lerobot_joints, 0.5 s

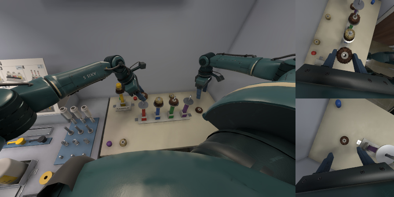R joints 52 84 -69 82 85 -85 -16, 334 -577 151, -22 -5 -97, -25 97 0, 74. L joints 86 -13 -96 56 -69 62 -48, 444 -221 229, -15 -45 -88, -94 33 -1, 49. Torso joints 495. Base. Head -31 47. Camera 97 -42 622, 58 -35 -73, -52 -85 0
{"right_j1.pos": 51.8, "right_j2.pos": 83.9, "right_j3.pos": -68.9, "right_j4.pos": 82.4, "right_j5.pos": 84.8, "right_j6.pos": -85.4, "right_j7.pos": -15.9, "right_grip.pos": 67, "left_j1.pos": 86.1, "left_j2.pos": -12.5, "left_j3.pos": -96.4, "left_j4.pos": 55.6, "left_j5.pos": -69.4, "left_j6.pos": 62.4, "left_j7.pos": -47.5, "left_grip.pos": 44, "t1.pos": 494.5, "forward.pos": 0.0, "left.pos": 0.0, "turn_left.pos": 0.0, "pan.pos": -31.4, "tilt.pos": 47.1}

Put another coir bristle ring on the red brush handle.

{"right_j1.pos": 45.4, "right_j2.pos": 80.3, "right_j3.pos": -72.0, "right_j4.pos": 76.4, "right_j5.pos": 85.5, "right_j6.pos": -76.9, "right_j7.pos": -14.0, "right_grip.pos": 67, "left_j1.pos": 86.1, "left_j2.pos": -12.7, "left_j3.pos": -96.3, "left_j4.pos": 55.2, "left_j5.pos": -69.4, "left_j6.pos": 62.4, "left_j7.pos": -47.7, "left_grip.pos": 33, "t1.pos": 494.6, "forward.pos": 0.1, "left.pos": -0.1, "turn_left.pos": 0.0, "pan.pos": -31.3, "tilt.pos": 47.1}
